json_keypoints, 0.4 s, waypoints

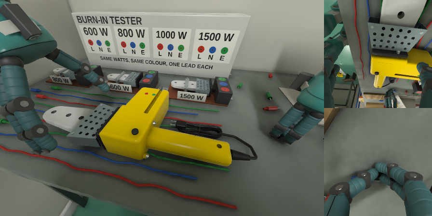R 436 -212 19, 1 1 -100, -73 68 0, 0, tips 0 -8 145, 12 4 145, -12 10 147. L 320 197 111, 0 -42 -91, 100 4 -1, 126, tips 0 75 145, 12 -74 147, -12 -74 147. Base. Head 14 40. Camera 191 20 249, 75 18 -64, 23 -97 0
{"right": {"points": [434.2, -212.6, 138.5, 443.0, -218.5, 18.6, 428.4, -204.8, 18.5], "thumb": [0.0, -8.3, 145.1], "index": [11.5, 3.7, 145.2], "middle": [-11.5, 9.6, 147.0]}, "left": {"points": [319.1, 248.2, 220.1, 392.6, 200.1, 110.5, 246.7, 194.5, 112.3], "thumb": [0.0, 75.2, 145.3], "index": [11.5, -74.0, 146.9], "middle": [-11.5, -73.7, 146.8]}, "base": [0.0, 0.0, 0.000], "head": [0.237, 0.697]}

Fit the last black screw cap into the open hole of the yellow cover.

{"right": {"points": [434.1, -212.7, 143.4, 442.9, -218.5, 23.4, 428.3, -204.8, 23.4], "thumb": [0.0, -4.4, 143.6], "index": [11.5, 3.1, 145.0], "middle": [-11.5, 3.8, 144.9]}, "left": {"points": [318.8, 248.1, 219.9, 392.4, 200.0, 110.4, 246.4, 194.3, 112.2], "thumb": [0.0, 74.2, 145.9], "index": [11.5, -73.2, 146.8], "middle": [-11.5, -74.1, 146.7]}, "base": [0.1, -0.1, 0.000], "head": [0.227, 0.696]}
